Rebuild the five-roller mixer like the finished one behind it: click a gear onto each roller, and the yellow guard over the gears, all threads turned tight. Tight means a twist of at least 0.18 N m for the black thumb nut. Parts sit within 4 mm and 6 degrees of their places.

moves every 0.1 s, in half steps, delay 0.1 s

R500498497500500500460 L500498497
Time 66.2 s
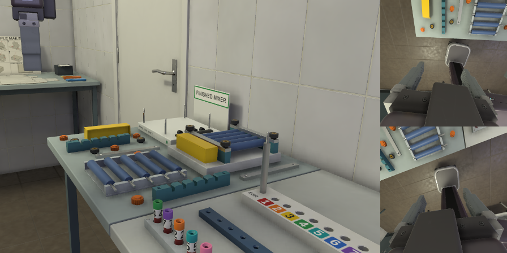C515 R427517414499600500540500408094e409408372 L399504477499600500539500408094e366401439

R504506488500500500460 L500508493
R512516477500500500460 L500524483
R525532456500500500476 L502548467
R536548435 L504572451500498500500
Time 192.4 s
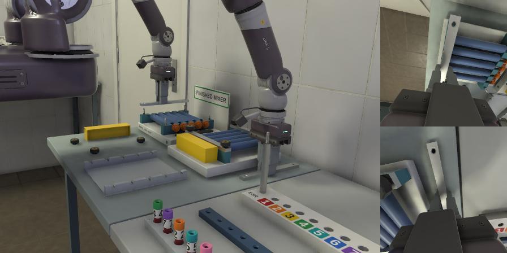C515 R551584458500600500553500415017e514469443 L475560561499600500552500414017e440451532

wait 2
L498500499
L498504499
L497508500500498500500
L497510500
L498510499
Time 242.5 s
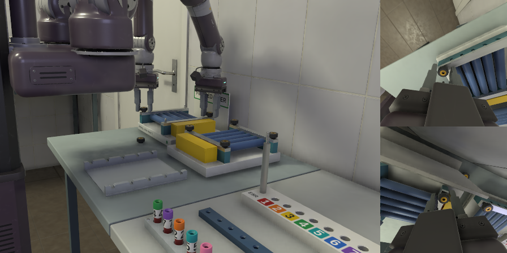C515 R517567539500600500594500466033e493465491 L460566551500600500600500501033e454440545

R501498496500384500500 L500498497500384500500e497502498
R500498497500382500500 L498498499500384500500
R501498498500384500500 L500500497500386500500
R501498498498384499500 L500500497500384500500e503502500
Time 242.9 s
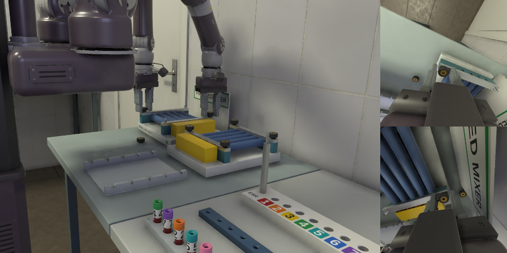C515 R518567538499600501580500561033e494465490 L460566551500600499554500584033e453440545

R500498497501384498500 L500498497500386500500
R498498499500386500485 L498498499500388500486
R500498497500408500500 L500498497500408500500
R500498497500430500500 L500498497500432500500
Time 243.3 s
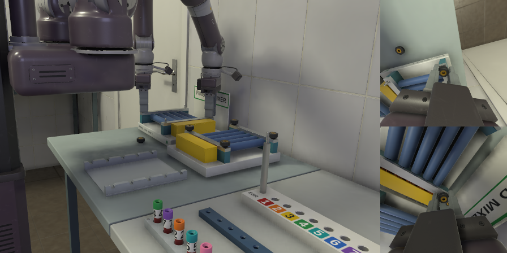C515 R518567539499600500511500599025e494465491 L460566551500600499476501597024e454440545

R500498497500460500500 L500498497500462500500
R500498497500488500492 L500498497500488500492
hold
hold
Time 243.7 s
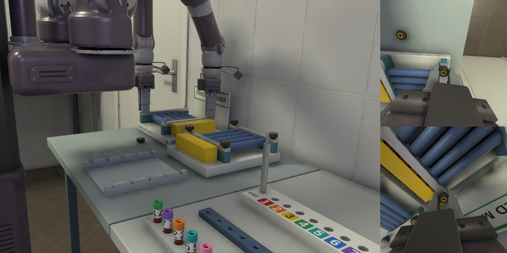C515 R518567539499600500494500600025e494465491 L460566551500600499459501591024e454440545

R500498497501528498500 L498498496500530500500
R500498497501558498500 L498498496501560498500
R498498496500586500500 L498498496501586498500
R498498496500606500500 L498498496502606501500
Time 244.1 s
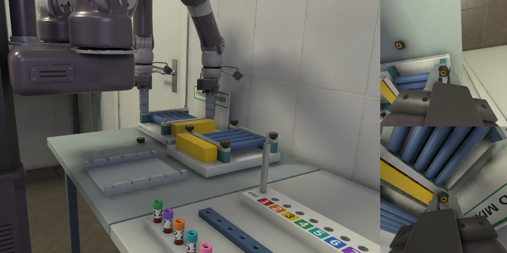C515 R518567539500600500532500595025e494465491 L460566551501600499498501600024e453440545

R498498496503614500500 L498498496502616501500
R498498496503614500500 L498498496501614498500
R497498498500618500500 L500498497501616498500
R498498499500616500500 L500498497503614500500
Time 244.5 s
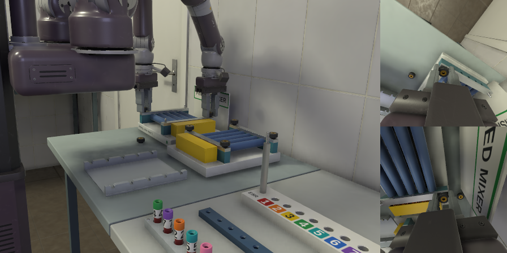C515 R517567538500600500589500546025e493465490 L460566551501600499568500573024e453440544

R498498499502616501500 L500498497503614500500
R498498499503616500500 L500498497501614498500
R498498499503616500500 L500498497501616498500
R498498499503616500500 L500498497501616498500
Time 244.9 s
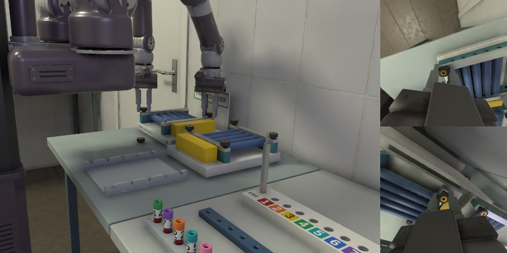C515 R517567538500600500587500451025e493465491 L460566551500600499598499482024e452440543

R498498499502616501500 L500498497503614500500
R498498499502618501500e503500500 L500498497503616500500e490504490
R500498500502618501500 L500498497500616500500
R500498500502614501500 L500498497500614500500
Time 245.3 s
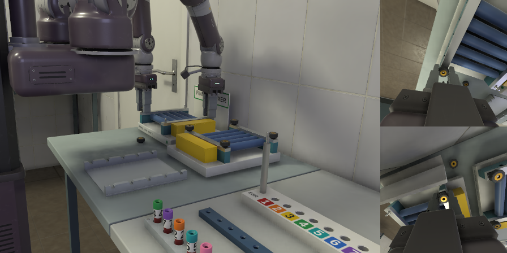C515 R517567539500600500517500401025e493465491 L460566551500600499549499413024e449441541

R500498500503614500500 L500498497501614498500
R500498500503616500500 L500498497501614498500
R501498498503618500500 L501498496503616500500
R501498498503616500500 L501498496503616500500
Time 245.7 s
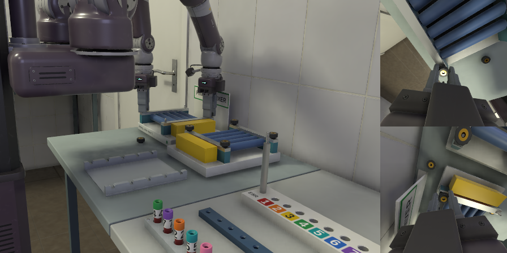C515 R517567539499600500436500423025e493465491 L460566551500600499465499406024e448442540

R501498498503618500500 L501498496503618500500
R501498498501612498500 L501498496501612498500
R501498498501596498500 L501498496501594498500
R500498497501566498510 L501498496501566498510
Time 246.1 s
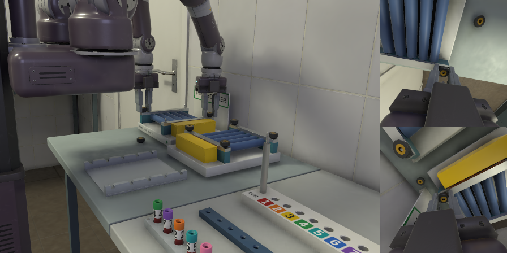C515 R517567539499600500400499494025e494465491 L460566551500600499408500460024e448442539

R500498497501512498508e499498502 L501498496501512498509e493502492
R500498497501458498500 L501496496501458498500
R498498496500418500500 L500496497500418500500
R497498498500394500500 L500498500500394500500
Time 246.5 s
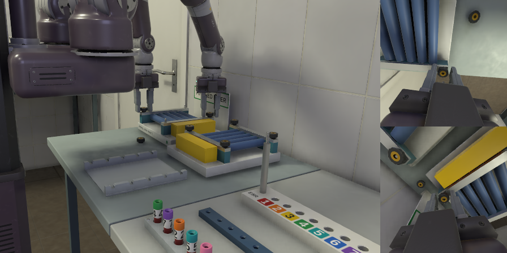C515 R517567539500600501402500482033e494465491 L460566551500600500413500450033e447442538

R498498499500386500500 L498500499500386500500
R500498497500384500500 L500498497500384500500
R499498494500384500500 L500498497498384499500
R499498494500384500500 L500498497498384499500e505498506
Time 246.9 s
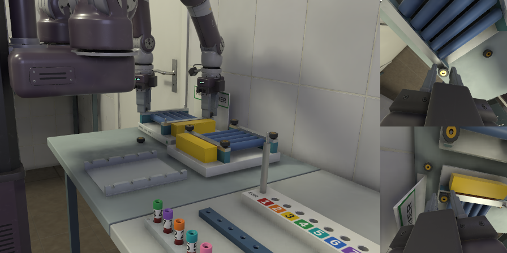C515 R517567539499600501459500409033e493465491 L460566551501600500492500400033e448441540

R498498496498384499500 L500498497500384500500e506500505
R500498497498384499500 L500498497499384502500
R500500497500384500500 L500500497497384500500
R500498497500382500500 L500498497498382499500
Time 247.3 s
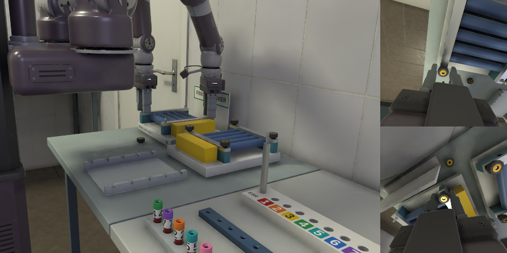C515 R517567539500600500544500410033e493465491 L460566551500600499572499431033e450441541

R501498496500384500500 L500498497500384500500
R501498496500384500500 L500498497500384500500
R501498496500384500500 L500498497500386500500
R500498497498384499500 L498498499500386500500
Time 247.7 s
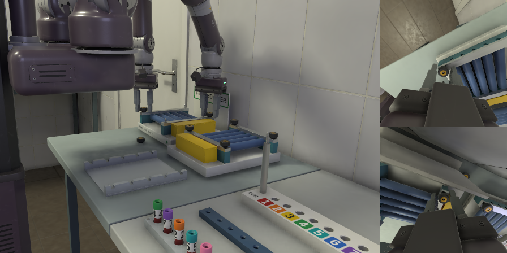C515 R517567539500600501597501477033e494464491 L460566551501600500599499511033e453440544

R500498497498384499500 L497498498500384500500
R500498497500384500500 L500498497498384499500
R500498497500382500500 L500498497498384499500
R500498497500382500500 L500498497500384500500
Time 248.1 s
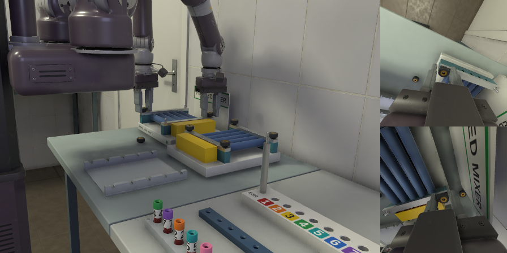C515 R517567539500600501586500551033e494464491 L460566551501600499563500578033e453440544

R500498497500384500500 L500498497500386500500
R501498498500386500486 L500498497500388500485
R501498498501406498500 L500498497500406500500
R500498497501430498500 L498498496500432500500
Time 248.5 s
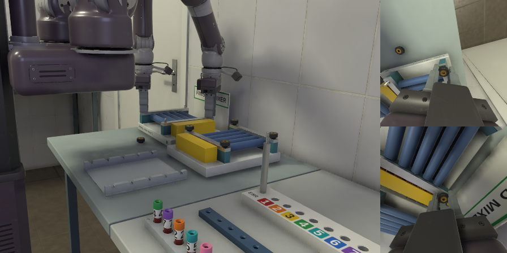C515 R518567539499600501512500599025e494465491 L460566551501600500476500597025e453440545

R500498497500460500500 L498498496500462500500
R500498497500488500492 L498498496500488500492
hold
hold
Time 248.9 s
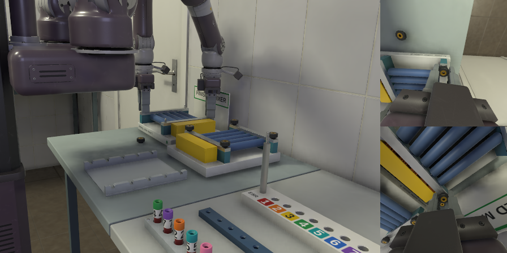C515 R518567539499600501494499600024e494465491 L460566551501600500460500592025e453440544

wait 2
R500498497501528498500 L498500496500528500500
R500498497501558498500 L498500496500558500500
R500498497500584500500 L498500496500586500500
R500498497500604500500 L498500496500606500500
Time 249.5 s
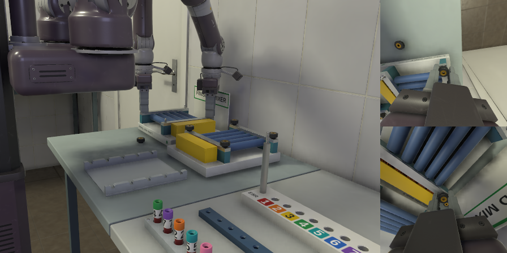C515 R518567539500600500523500597024e494465491 L460566551501600500488500599025e453440544

R500498497500614500500 L498500496500614500500
R498498496501616498500 L498500496500618500500
R498498496501618498500 L498500496500618500500
R497498498503616500500 L498500496501616498500
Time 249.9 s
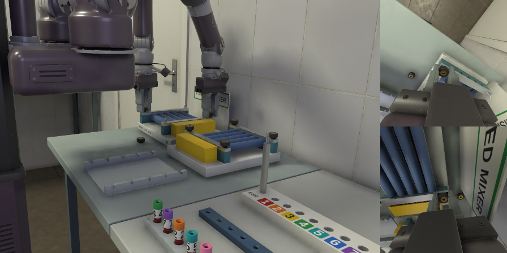C515 R517567538500600500589500546024e494465491 L460566551500600499568500573025e453440545

R498498499503614500500 L500500497501616498500
R498498499503616500500 L500500497501616498500
R498496499502618501500 L500500497501616498500
R498496499502618501500 L500500497501616498500
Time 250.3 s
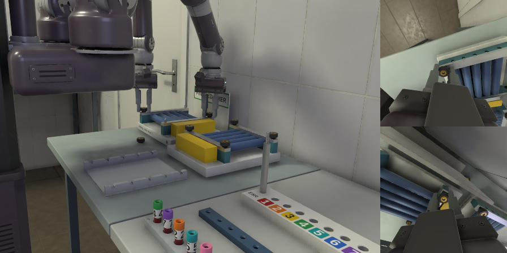C515 R517567538500600500587500451024e493465491 L460566551501600499599499484025e452440544

R498496499503616500500 L500498497503618500500
R498496499503616500500 L500498497503618500500
R498496499502616501500 L500498497501616498500
R498496499502618501500 L500498497501618498500
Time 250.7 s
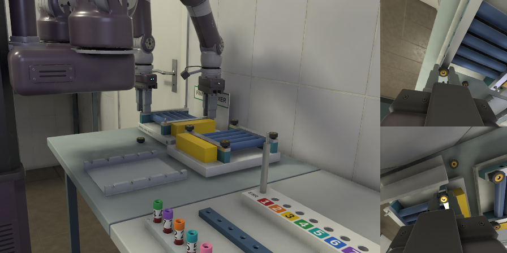C515 R517567539500600500529500404024e493465491 L460566551500600499559499420025e450441542

R498496499503618500500 L500498497501616498500
R500496500503616500500e500496500 L500498497501614498500e486506485
R500496500503616500500 L500498497501616498500
R500496500503616500500 L500498497501616498500
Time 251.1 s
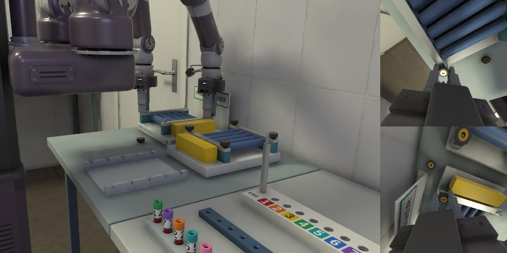C515 R517567539500600500435500424024e493465491 L460566551500600499464499407025e447442539

R501496498503614500500 L501498496503614500500
R501496498503612500500 L501498496503612500500
R501496498501596498500 L501498496501596498500
R500496497501566498510 L501498496501566498510
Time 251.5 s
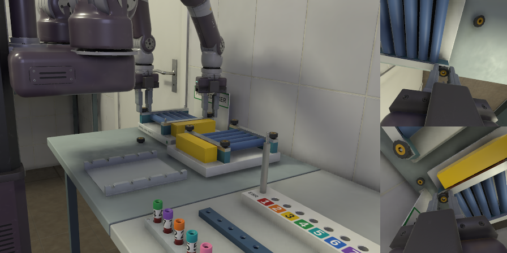C515 R517567539499600500400499494024e494465491 L460566551500600499408499461025e447442538

R500496497501514498509 L499498494501512498508
R498498496501462498500 L500498497500462497500
R500498497500422500500 L501498498500422497500
R498498499500400500500 L501498498500400500500e505498504
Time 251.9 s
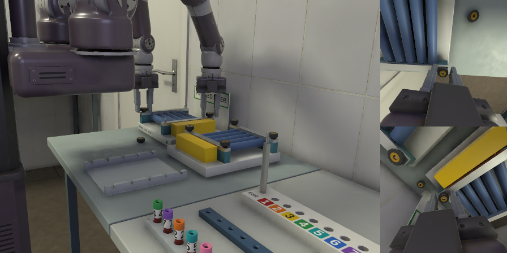C515 R517567539500600501403500475033e494465491 L460566551501600499417500444033e447442539

R498500496500392500500 L500498497499392502500
R498500496498388499500 L500498497499390502500
R498498496498390499500 L500498497500390500500
R498498496500390500500 L498498499500388500500
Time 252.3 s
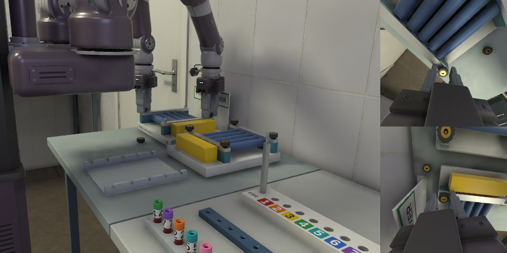C515 R517567539500600500452500412033e493465491 L460566551500600499484499401033e448442540

R498498496500390500500 L498498499500390500500e504500505
R501498496500390500500 L500498497500390500500
R501498496500390500500 L500498497498390499500
R500498497498392499500 L500498497497392500500
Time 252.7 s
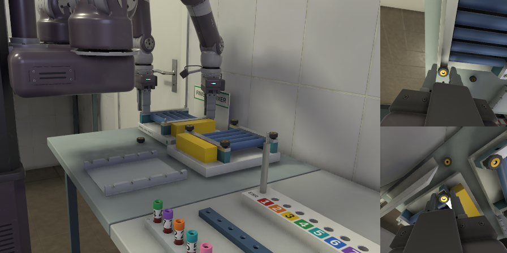C515 R517567539500600501523501403033e493464491 L460566551501600500555499416033e449441541

R500498497498392499500 L500500497499392502500
R500498497500394500485 L500500497500394500486
R501498496500410500500 L500498497500410500500
R498498496500432500500 L500496497500434500500
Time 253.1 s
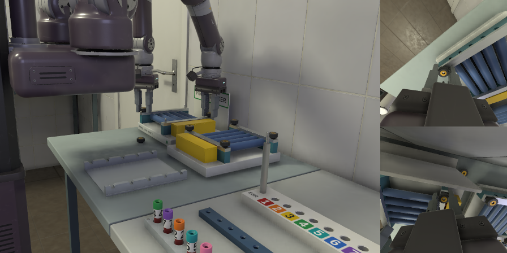C515 R517567539500600501589500455025e493464491 L460567551500600499599500488025e452441544

R498498496498464499500 L500496497500466500500
R498498496498488499492
L500496497500500500492
hold
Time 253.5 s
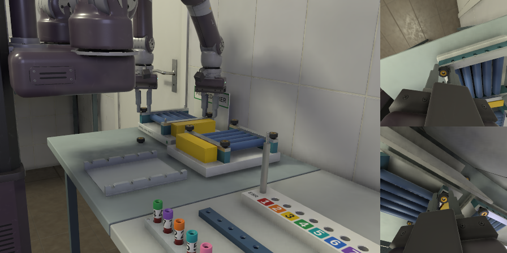C515 R517567539500600501595500470025e493464491 L460567551500600499600500504025e453441544

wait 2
R498498496500526500500 L500496497501526498500
R498498496500556500500 L500496497501554498500
R498498496500582500500 L500496497501580498500
R498498496500602500500 L500496497501600498500
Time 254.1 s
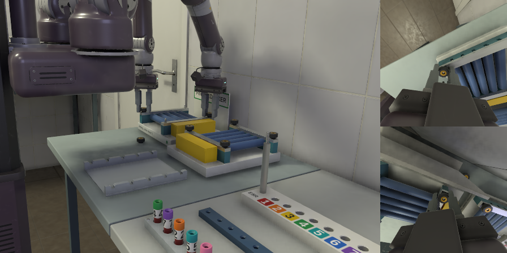C515 R517567539500600501584500445025e493464491 L460567551500600499597499477025e452441543

R497498498500608500500 L500496497501608498500
R497498498500610500500 L500496497501610498500
R497498498502610501500 L500496497503610500500
R497498498502610501500 L500496497503608500500
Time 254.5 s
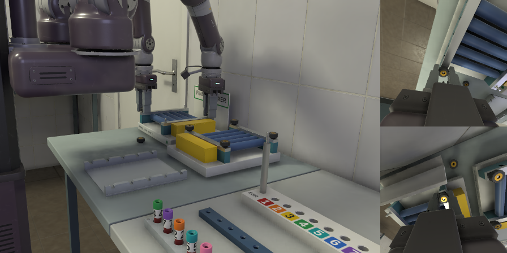C515 R517567539500600500518500402025e493465491 L460567551500600499550499413025e449442541

R497498498502612501500 L500496497501610498500
R500498497500466500500 L500498497500468500500e500504500
R501498496500418500490
R500498497500470500490
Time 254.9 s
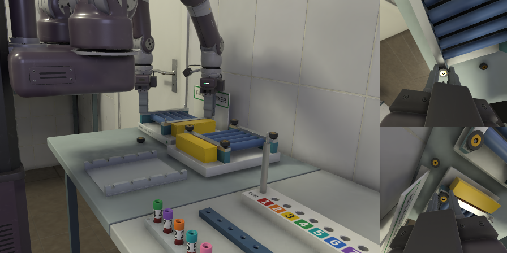C515 R517567539500600500500500400025e493465491 L460567551501600500529500404024e449442540

hold
hold
L500496497500524500500
L500496497500554500500
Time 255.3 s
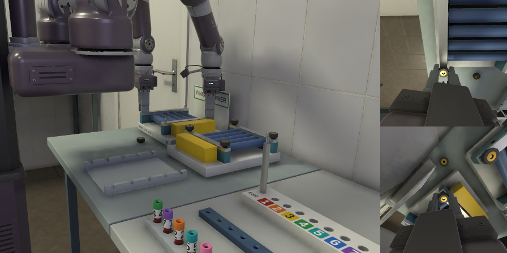C515 R517567539500600500502500400024e493465491 L460567551500600500532500405024e449442540

L500496497500580500500
L500496497500594500500
L500498497500472500500
hold
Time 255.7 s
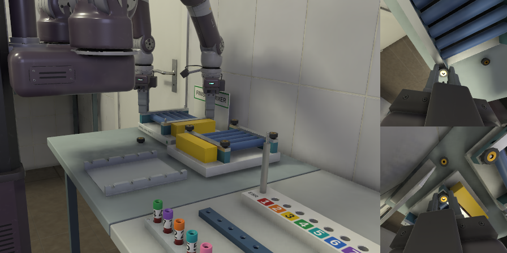C515 R517567539500600500502500400024e493465491 L460567551500600499485499401025e448442540

hold
hold
hold
R500498497500532500500 L500496497500532500500
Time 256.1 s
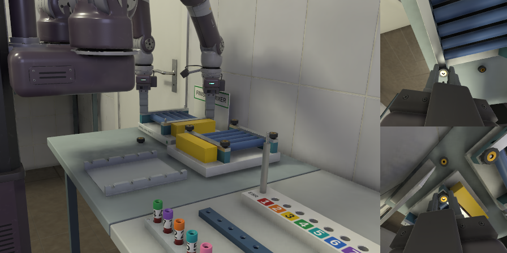C515 R517567539500600500502500400024e493465491 L460567551500600500511499401024e449442540

R500498497500564500500 L500496497500564500500
R498498499503582500500 L500496497501582498500
R498498499503586500500 L500496497501584498500
R500498497500582500500 L500496497503580500500
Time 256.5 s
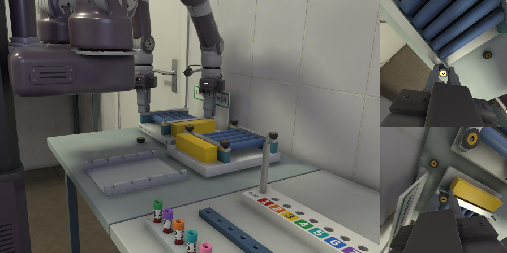C515 R517567539500600501457500410026e493465491 L460567551501600499466500406025e448442540

R500498497500568500500 L500496497502570501500
R500498497500550500500 L500496497500550500500
R500498497500534500500 L500496497500532500500
R500498497500518500500 L500496497500518500500
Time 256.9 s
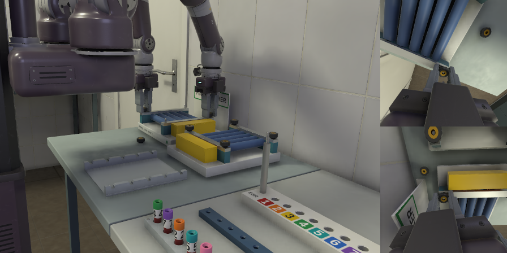C515 R517567539500600500421500438025e493465491 L460567551500600499428500431025e447442539

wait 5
L500494497
hold
hold
R500496497501502498511 L500494497501502498512
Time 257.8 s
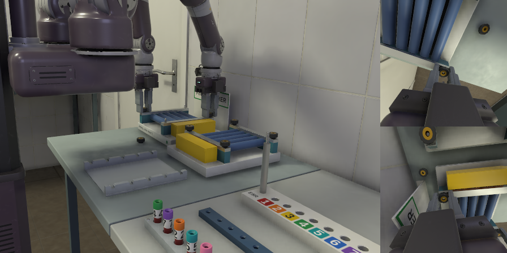C515 R517567539500600500420500440025e493465491 L460567551500600499426500433024e447442539

R500494497 L500492497
hold
R498496496 L500496497
hold
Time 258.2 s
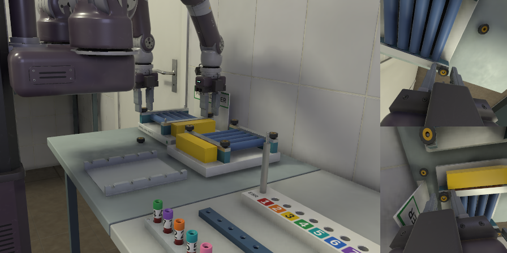C515 R517567539500600500419500441036e493464491 L460566551501600500425500433036e447441539

hold
hold
R500498497
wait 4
R500478497 L498478496
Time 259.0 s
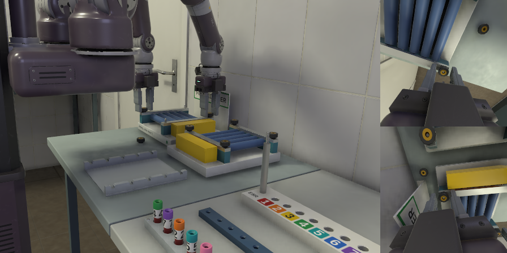C515 R517566539500600500419500441036e493464491 L460566551501600499425500434036e447441539

R500454497502498501500 L498458496502496501500
R502434497503490500500 L499446492505486504500
R506426495504476498500 L500450487508472506500
R512440494507456498500 L500472480514454508500
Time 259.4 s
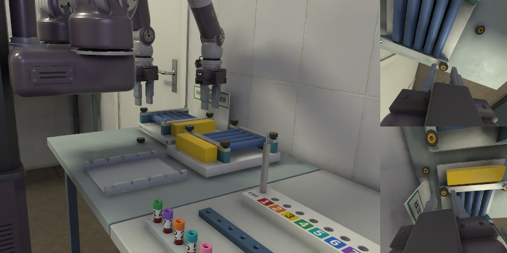C515 R518556539501600502423502436036e492455488 L460557550499600502430501428036e444433533

R518460493508438496500 L499496474519438511500
R522476494510424493500 L498508469518424509500
R525482496513412490497 L499514462519412501503
R525484496512408487500 L499516457516406495500
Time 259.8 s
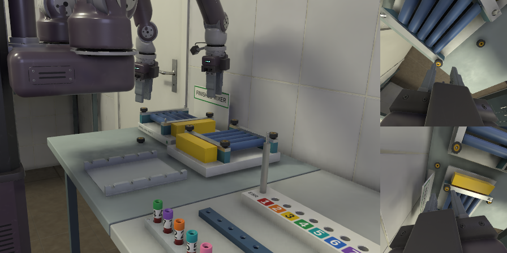C515 R522548538502599510463510408036e494448484 L460557545489599513472509404036e443437522

R524484495513406482500 L500516456513402490500e508518476
R525484493514408481500 L502516454508402486500e515508486
R525484493513408480500 L502518454506404485500e516506489
R526484495511410476500e507494488 L503518455505404484500e508508486
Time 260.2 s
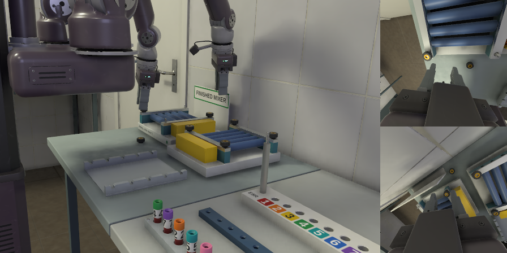C515 R527546538504598521524520405033e496445480 L460560537487598514535518408039e444440518

R525484496511410471500e513488482 L503516452503404482500e507508490
R524484495511410468500e507490490 L503516452500402483500e506506489
R522482494509414467500e506492492 L504516454497402483500e508506493
R518492493507428473500e506494492 L503516455495406484500e506508492
